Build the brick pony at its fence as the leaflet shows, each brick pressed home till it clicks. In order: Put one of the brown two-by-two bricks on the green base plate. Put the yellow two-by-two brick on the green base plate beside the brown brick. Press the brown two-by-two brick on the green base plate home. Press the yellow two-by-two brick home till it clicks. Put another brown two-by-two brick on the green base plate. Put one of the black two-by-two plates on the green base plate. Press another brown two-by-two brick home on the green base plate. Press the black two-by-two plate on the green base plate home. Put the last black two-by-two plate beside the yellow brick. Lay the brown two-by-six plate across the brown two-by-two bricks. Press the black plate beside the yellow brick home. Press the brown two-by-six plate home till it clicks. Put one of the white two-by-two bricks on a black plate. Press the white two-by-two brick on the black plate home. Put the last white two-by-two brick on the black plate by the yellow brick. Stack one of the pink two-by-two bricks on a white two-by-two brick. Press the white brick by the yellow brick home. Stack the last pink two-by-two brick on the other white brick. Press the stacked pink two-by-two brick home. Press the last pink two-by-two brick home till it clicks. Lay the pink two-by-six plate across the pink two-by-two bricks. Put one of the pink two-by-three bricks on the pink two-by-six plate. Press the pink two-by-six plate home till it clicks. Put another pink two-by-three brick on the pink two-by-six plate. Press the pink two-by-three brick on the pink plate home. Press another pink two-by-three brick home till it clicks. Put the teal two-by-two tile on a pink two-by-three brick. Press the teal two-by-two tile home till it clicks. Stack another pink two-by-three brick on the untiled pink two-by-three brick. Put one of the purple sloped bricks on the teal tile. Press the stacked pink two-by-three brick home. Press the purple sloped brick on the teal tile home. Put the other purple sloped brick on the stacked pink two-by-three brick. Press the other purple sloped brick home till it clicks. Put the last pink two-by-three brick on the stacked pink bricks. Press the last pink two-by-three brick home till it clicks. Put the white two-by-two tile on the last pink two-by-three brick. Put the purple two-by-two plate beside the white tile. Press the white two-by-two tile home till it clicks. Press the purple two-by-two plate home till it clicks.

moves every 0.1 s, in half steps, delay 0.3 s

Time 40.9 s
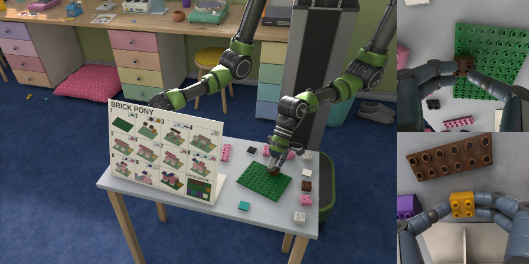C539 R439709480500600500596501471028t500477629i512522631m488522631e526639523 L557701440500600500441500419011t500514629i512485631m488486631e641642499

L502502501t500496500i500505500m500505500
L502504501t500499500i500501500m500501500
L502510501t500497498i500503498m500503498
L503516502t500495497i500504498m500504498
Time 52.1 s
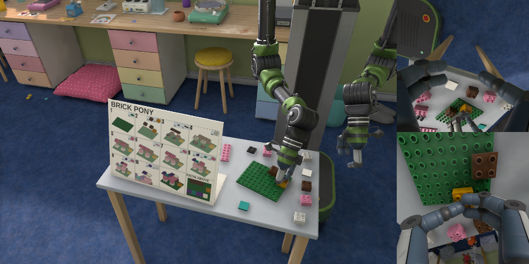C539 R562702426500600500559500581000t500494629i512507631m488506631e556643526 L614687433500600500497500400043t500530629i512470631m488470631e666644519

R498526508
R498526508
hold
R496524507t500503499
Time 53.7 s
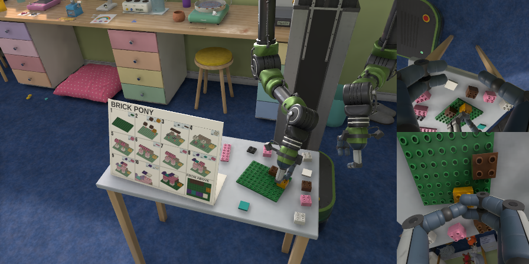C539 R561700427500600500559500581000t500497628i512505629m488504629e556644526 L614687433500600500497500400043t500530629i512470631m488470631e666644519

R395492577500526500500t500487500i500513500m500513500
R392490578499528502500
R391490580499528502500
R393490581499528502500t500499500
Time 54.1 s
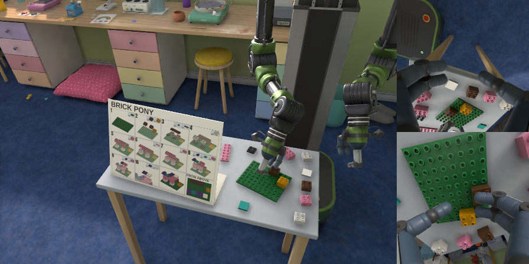C539 R548698436501600500567500574036t500473630i512526631m488526631e554644534 L614687433500600500497500400043t500530629i512470631m488470631e666644519

R393490581502528501500
R393490581502528501500
R391490580502528501500
R392490578501528503500
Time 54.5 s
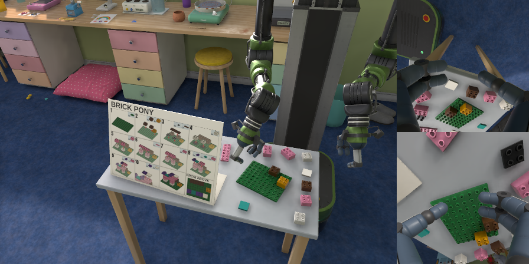C539 R530697449501600499578500562043t500470630i512530631m488529631e554645545 L614687433500600500497500400043t500530629i512470631m488470631e666644519

R397492577501526503500
R403492571501524503500
R417492563501520503500
R434494549501516503500
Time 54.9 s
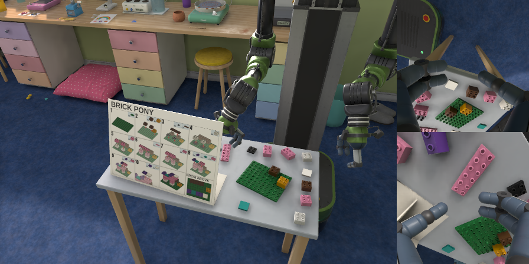C539 R511695462501600500588499548043t500470630i512530631m488530631e557644551 L614687433500600500497500400043t500530629i512470631m488470631e666644519

R459496531502510501500
R479498516
hold
hold
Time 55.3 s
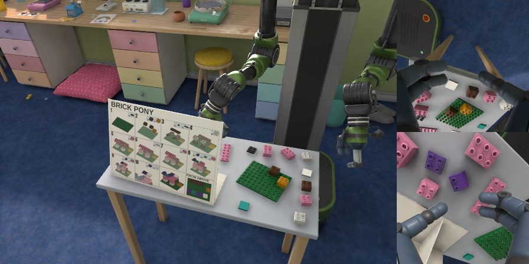C539 R498694472500600500592500538043t500470630i512530631m488530631e560644552 L614687433500600500497500400043t500530629i512470631m488470631e666644519

R501498503
hold
R502494501 L501494503
R502482501e502482501 L501482503e498484499
R502466501e502466501 L501468503e498468499
R502458501e502456501 L502460501e498456499
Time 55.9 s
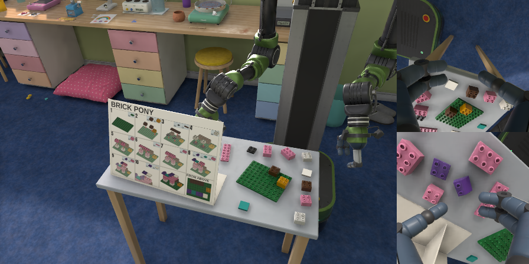C539 R496694473500600500593500537043t500470630i512530631m488530631e560644551 L614687433500600500497500400043t500530629i512470631m488470631e666644519

R501464503e502462501 L502466501e500462500
hold
hold
hold
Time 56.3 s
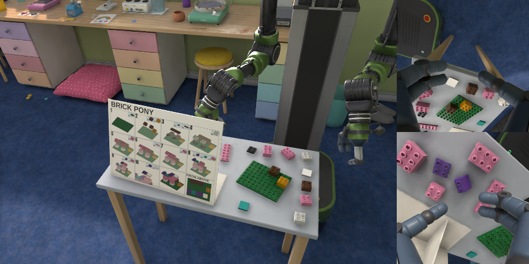C539 R496689473500600500593500537043t500470630i512530631m488530631e560640551 L614683433500600500497500400043t500530629i512470631m488470631e666640519

hold
R492500509499512502500 L491500499500488500500
R482502519499524502500 L479506497500474500500
R468506535500542500500 L464512490500456500500
R458508545500554500500 L451518488500442500500
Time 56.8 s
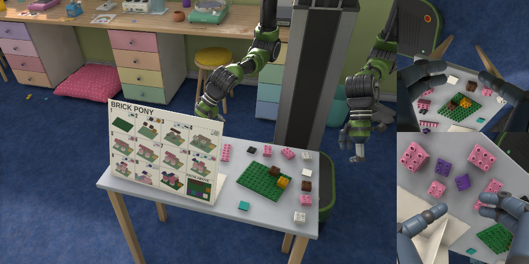C539 R496687473500600500593500537043t500470630i512530631m488530631e560637551 L614680433500600500497500400043t500530629i512470631m488470631e666637519

R449510551500562500500 L445520484500432500500
R447512555500566500500 L440520484500428500500
R446510557500566500500 L440520484500426500500
R447510555500568500500 L440520484500426500500
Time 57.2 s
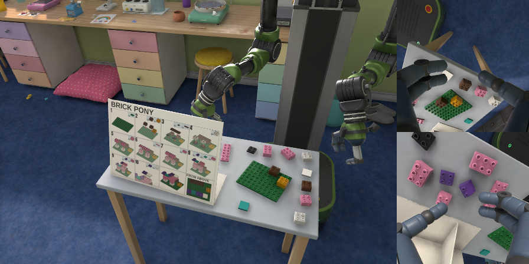C539 R492688478500600500598500518043t500470630i512530631m488530631e560637550 L609682432500600500518500402043t500530629i512470631m488470631e662638513

R447512555502566501500 L440520484500426500500
R447514555502566501500 L440520484501428498500
R452518551502560501500 L440522484501428498500
R459522543502552501500 L442524485500428500500
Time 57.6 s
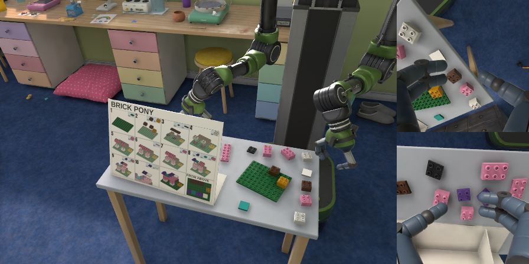C539 R483690487501600499598499479043t500470630i512530631m488530631e559638547 L599686429500600500557500418043t500530629i512470631m488470631e651637502

R471530529502536501500 L446526485499434502500
R485536517502522501500 L454530487498444503500
R495528509 L468536491499460502500
L484538495501476498500
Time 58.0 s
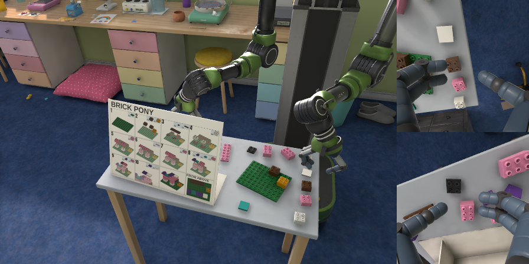C539 R474693495500600499584499446043t500470630i512530631m488530631e555638542 L589690426500600500586500449043t500530629i512470631m488470631e638634491

R501502503499500502500 L496528500503488499500
L500514500
R503498502
hold
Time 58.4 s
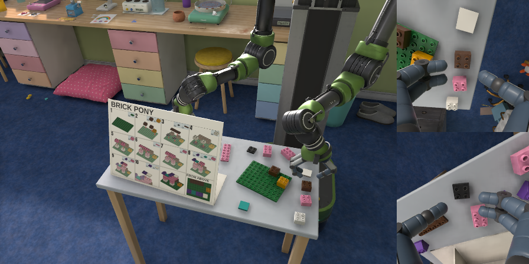C539 R472698497500600500579500438043t500470630i512530631m488530631e553638541 L582696424500600500597500474043t500530629i512470631m488470631e630630485

hold
hold
hold
hold
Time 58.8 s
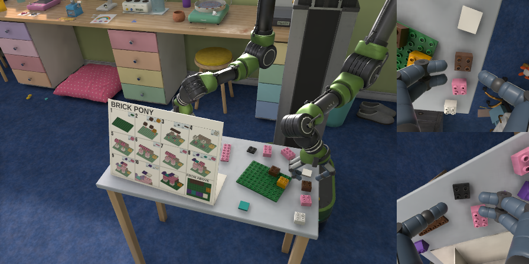C539 R472698497500600499579500438043t500470630i512530631m488530631e553638541 L582698424500600501597500476043t500530629i512470631m488470631e629629484

hold
R504498500 L504500500
hold
hold
L502498501
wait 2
L502508501
L502520501
L502532501498502499500
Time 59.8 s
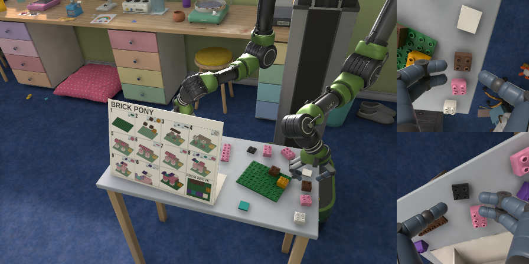C539 R472698497500600500579500438043t500470630i512530631m488530631e553638541 L582698423500600501597500476043t500530629i512470631m488470631e629629484

L502536501
L502536501
L502532501t500496500i500505500m500505500
L502526501t500495500
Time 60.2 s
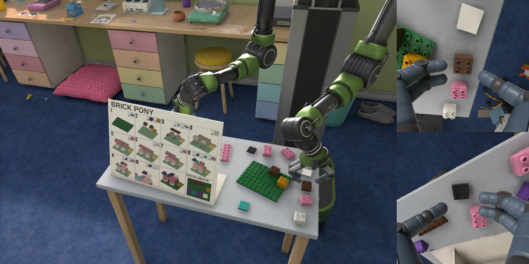C539 R472698497500600499579500438043t500470630i512530631m488530631e553638541 L582702423500600500597500475043t500530629i512470631m488470631e629629483

L502520501t500495500i500505500m500505500
L502512501t500495500i500505500m500505500
Lt500495500i500505500m500505500
Lt500495500i500505500m500505500
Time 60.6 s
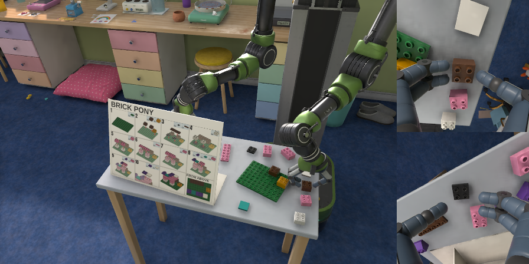C539 R472698497500600499579500438043t500470630i512530631m488530631e553638541 L582707423501600500597499475035t500527629i512474631m488474631e628628482

Lt500499499i500501499m500501499
Lt500497498i500502498m500502498
Lt500494497i500504498m500504498
Lt500494497i500505498m500505498
Lt500494497
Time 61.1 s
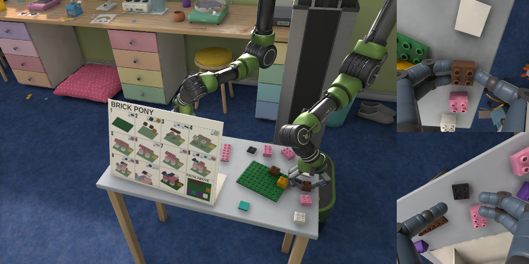C539 R472698497500600499579500438043t500470630i512530631m488530631e553638541 L582708423500600500597500475029t500523630i512478631m488478631e627628482

hold
Li500505498
hold
hold
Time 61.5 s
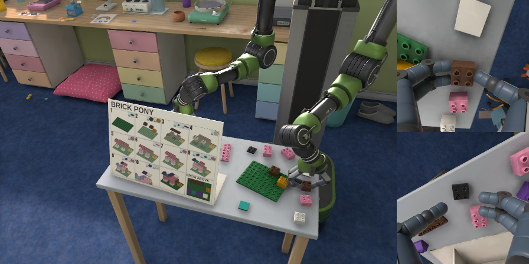C539 R472698497500600500579500438043t500470630i512530631m488530631e553638541 L582709423500600500597500475027t500522629i512478630m488478630e627628482

L499478502500502500500
L495458504500510500500
L483446513500528500500
L470450524502548501500
L460456532502562501500
L455462534501570503500
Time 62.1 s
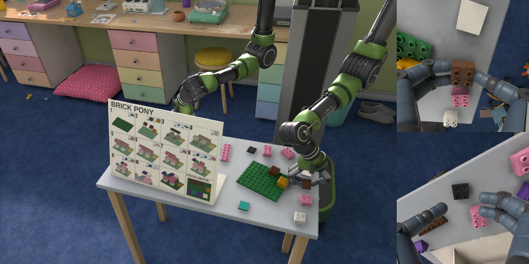C539 R472698497500600500579500438043t500470630i512530631m488530631e553638541 L581705424500600500596499472027t500522629i512478630m488478630e628628483

L454466536502572501500
L454470536502574501500
L454474536500574500500
L454480536499574502500
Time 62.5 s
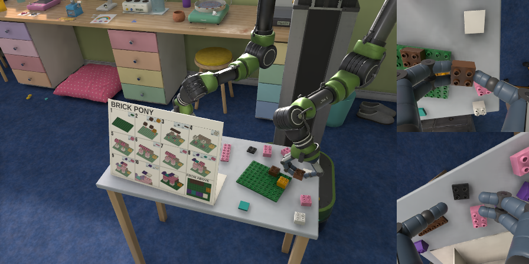C539 R472698497500600500579500438043t500470630i512530631m488530631e553638541 L574697428500600501580501440027t500522629i512478630m488478630e630630488

L452486535501574503500
L452492535502574501500
L451498536502576501500
L452504535502574501500
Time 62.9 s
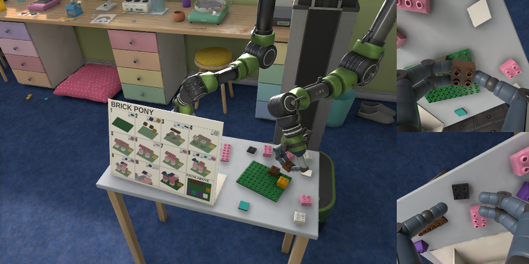C539 R472698497500600500579500438043t500470630i512530631m488530631e553638541 L566693434500600501548501412027t500522629i512478630m488478630e631632493

L452510535501574503500
L454516536501574503500
L453520537501574503500
L454522536500572500500
